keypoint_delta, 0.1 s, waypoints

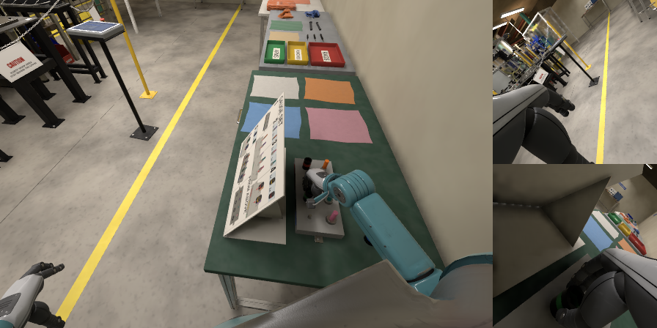R 206 582 383, -1 100 5, -14 -5 99, 29, tips 16 24 124, 22 67 125, 4 69 125. L -416 540 89, -9 98 18, 43 20 -88, 96, tips 15 12 123, 21 -106 124, 4 -106 125. Base. Head -20 49. Camera 1492, 0 75 66, 100 0 0

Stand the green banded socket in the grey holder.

R500501499499499516503500488t501504500i500498500m500499500 L500500500 B500500500 E499500
